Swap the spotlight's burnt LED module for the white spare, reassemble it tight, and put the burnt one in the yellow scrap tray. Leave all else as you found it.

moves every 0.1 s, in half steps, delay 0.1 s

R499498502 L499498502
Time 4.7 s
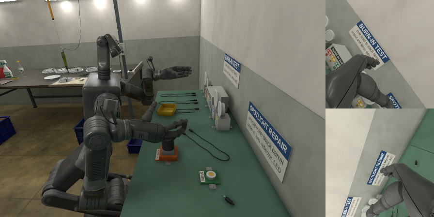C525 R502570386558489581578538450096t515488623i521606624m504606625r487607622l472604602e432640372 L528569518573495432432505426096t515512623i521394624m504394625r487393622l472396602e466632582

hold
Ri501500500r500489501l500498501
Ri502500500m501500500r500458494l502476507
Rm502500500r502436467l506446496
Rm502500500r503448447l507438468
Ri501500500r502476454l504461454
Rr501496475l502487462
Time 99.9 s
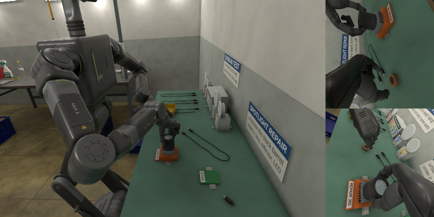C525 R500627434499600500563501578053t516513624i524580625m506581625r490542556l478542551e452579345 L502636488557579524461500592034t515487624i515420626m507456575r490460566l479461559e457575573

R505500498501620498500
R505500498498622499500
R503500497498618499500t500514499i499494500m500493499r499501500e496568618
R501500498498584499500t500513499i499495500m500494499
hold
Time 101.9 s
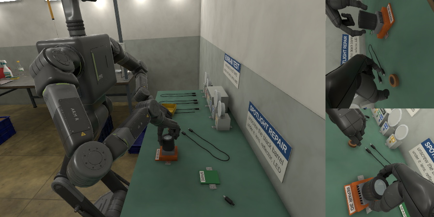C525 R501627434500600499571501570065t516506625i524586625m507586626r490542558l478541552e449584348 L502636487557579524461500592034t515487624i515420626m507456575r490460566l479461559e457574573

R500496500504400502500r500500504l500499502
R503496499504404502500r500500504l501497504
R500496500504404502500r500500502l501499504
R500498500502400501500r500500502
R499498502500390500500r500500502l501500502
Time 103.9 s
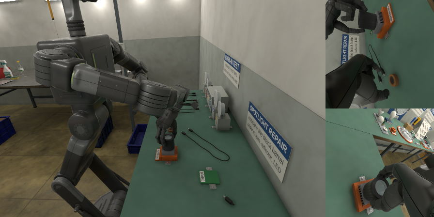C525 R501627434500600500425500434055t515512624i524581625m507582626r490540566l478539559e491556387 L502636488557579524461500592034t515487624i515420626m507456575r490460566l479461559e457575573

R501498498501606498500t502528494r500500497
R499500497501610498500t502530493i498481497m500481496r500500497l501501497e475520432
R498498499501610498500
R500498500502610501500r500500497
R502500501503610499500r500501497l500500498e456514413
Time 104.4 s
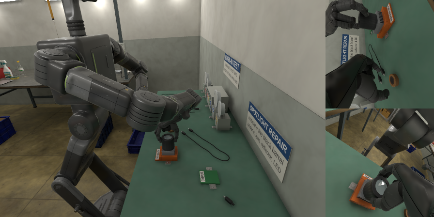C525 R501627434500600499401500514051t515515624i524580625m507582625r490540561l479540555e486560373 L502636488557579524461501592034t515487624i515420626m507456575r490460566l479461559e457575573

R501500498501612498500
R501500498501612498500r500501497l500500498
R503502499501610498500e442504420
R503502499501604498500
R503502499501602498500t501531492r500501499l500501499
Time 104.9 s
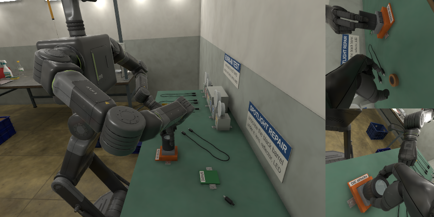C525 R500627434499600499463501593051t516514625i524580625m507581625r490541557l479540552e473563352 L502636488557579524461500592034t515487624i515420626m507456575r490460566l479461559e457574573

R501504498501598498500e446516454
R500504500501596498500e432554470
R502504501501596498500r499501499l500501499e416596493
R503504497499602497500e416606513
R504504495499608497500
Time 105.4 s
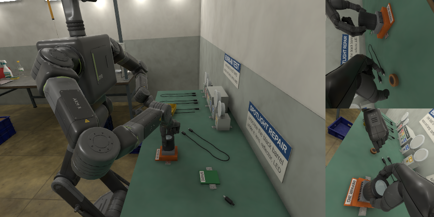C525 R500627435499600501546500589051t516513624i524579625m507580625r490542556l478541551e457572343 L502637488557579524461500592034t515487624i515420626m507456575r490460566l479461559e457575573

R504504495499610497500
R504504495498612499500
R504502495496612498500
R504502495496588498500
R502502495498546499500i498485498m499484496r500501500
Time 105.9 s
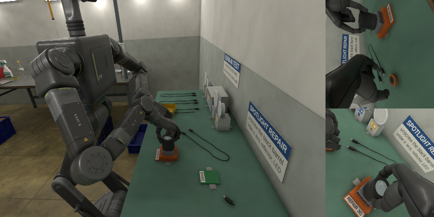C525 R500627435499600501597500525051t513513624i524578625m507580625r490542556l478542551e445593356 L502636488557579524461501592034t515487624i515420626m507456575r490460566l479461559e457575573

R503502493498514499500t507533493
hold
Rt509533493
R503502493498506499500
R503502493498516499500
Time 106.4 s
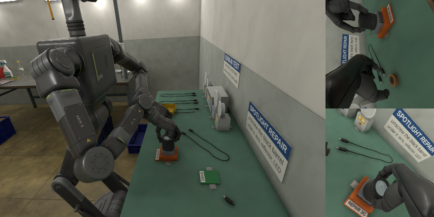C525 R500627435500600501600500505051t512513624i525578625m508580625r490543556l478542551e444597362 L502636488557579524461501592034t515487624i515420626m507456575r490460566l479461559e457575573

R502502495497526501500t509534492
R502502495497520501500
hold
Rt513533492i496485497
R503502493498504499500
hold
Rt513532493i496486497
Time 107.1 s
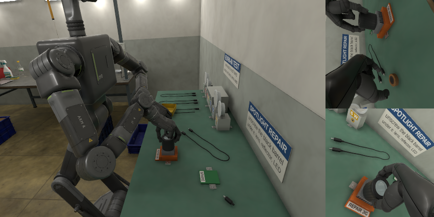C525 R500627435500600501600500494051t510513624i526578625m507580625r490543556l478542551e444599365 L502636488557579524461501592034t515487624i515420626m507456575r490460566l479461559e457575573

R502502495t507516498i498493499m499492498
Rt499500500i501500500m500500501
Rt500499500i500501500m500501500
Rt500499500i500502500m500502500
Rt500499500i499502500m500503500
R501498498t500498500i500503500m500504500
R501488498t502493500i499508500m500509500r500500503l500499501
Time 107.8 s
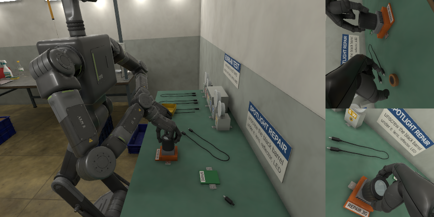C525 R501628434500600500600500493057t511509624i526580625m507582625r490543556l478542551e444600366 L502636488557579524461501592034t515487624i515420626m507456575r490460566l479461559e457575573

R501472498t504488500i499513500m499513500r500498506l501498505
R499454497501498498500t504491500i498512500m499510500r500499504l500498504e520490500
R500440496500498496500i499507500m499505500r500498506l501499506e525486498
R498442484497492488500i499502500
R499454469496486479500r500498503l501500504
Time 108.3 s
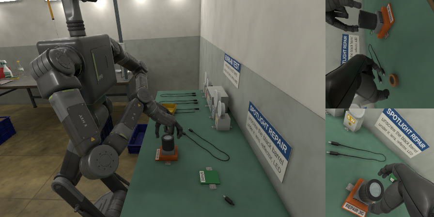C525 R501620434501600500600499493081t514499624i524594625m506595626r490542561l478540555e447598366 L502636488557579524461501592034t515487624i515420626m507456575r490460566l479461559e457575573

R497470453495482472500r500500502
R496480446494480469500r500500502
R495486441494480469500t500501501
R497490442494480469500
R498494445494480469500t500501500
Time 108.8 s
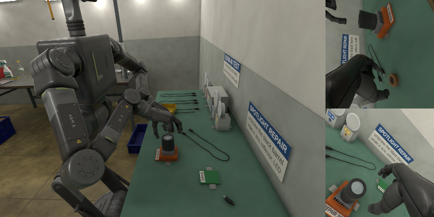C525 R501612423525597497597476509081t515499624i524594625m506595626r490540566l479540559e440591349 L502636488557579524461501592034t515487624i515420626m507456575r490460566l479461559e457575573

R499496443494480469500
R497496442494480469500e436430428
R497498442494480469500e439426436
R498500445495482472500
R499502452496484474500
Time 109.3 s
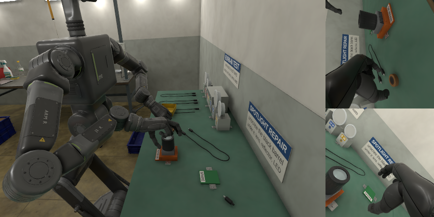C525 R501610410548588498585454525080t515500624i524594625m506595626r490540566l479540559e423575330 L502636488557579524461501592034t515487624i515420626m507456575r490460566l479461559e457575573

R500502465497488481500
R501500483498492490500
hold
R502498501500500500500
hold
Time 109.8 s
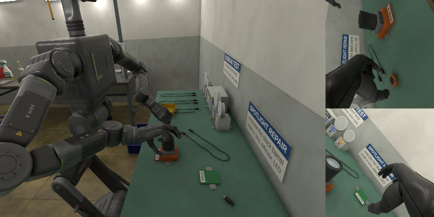C525 R501610401562579501573442536080t515500624i524594625m506595626r490540566l479540559e415566325 L502636487557579524461500592034t515487624i515420626m507456575r490460566l479461559e457575573

L502502501
L504512502
L507524503
L511536505
L511540505t500497500i500503500
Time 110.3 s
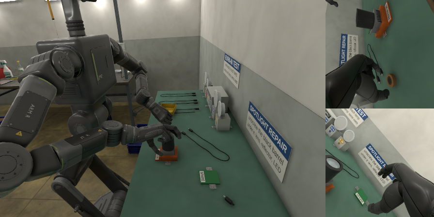C525 R501610401562579501574442535080t515500624i524594625m506595626r490540566l479540559e415566325 L503640488557579524460500592034t515487624i515420626m507456575r490460566l479461559e457575572

L509534504t500495500i500505500
L507524503i500505500
Lt500496500i500506500
Lt500496500i500506500
Lt500496500i500506500
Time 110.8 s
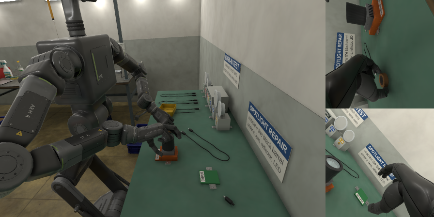C525 R501610401562579501574442535080t515500624i524594625m506595626r490540566l479540559e415566325 L505646489557579524461500592026t515482624i515425626m507456575r490460566l479461559e456578571

Lt500496500i500506500
R502500501 Lt499500500i500502500
Lt500496499i501506499m500500499r500500499
Lt500491498i501510497m500500497r500500497l500500498
Lt501488498i501512497
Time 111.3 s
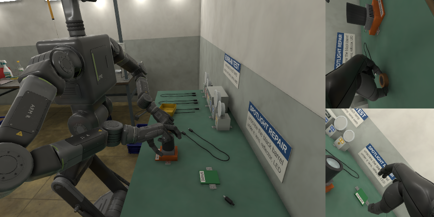C525 R501610401562579501574442535080t515500624i524594625m506595626r490540566l479540559e415567325 L505646489557579524461500592022t515480625i515430626m507456574r490460566l479461559e456578571

L502500501t501488498m500500497r500500497l501500497
L504500502t501487498m500500497r500500497
Lm500500497l501499497
L502500501m500500497r500500497
hold
Li502512498m500500497r500499497l500500498
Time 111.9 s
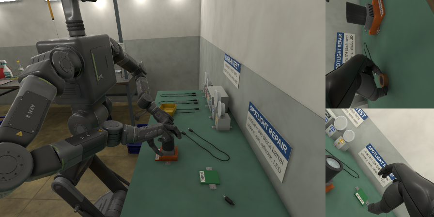C525 R501610401562579501574442535080t515500624i524594625m506595626r490540566l479540559e415567325 L505646489557579524461500592020t515479624i515431625m507456569r490460561l479460555e456578571

hold
L502490501i502512497m500500497r500499498l500500498
L502474501
L502454514m500500497r500499498l500499499
L501442531499498502500
L502444560498496504500
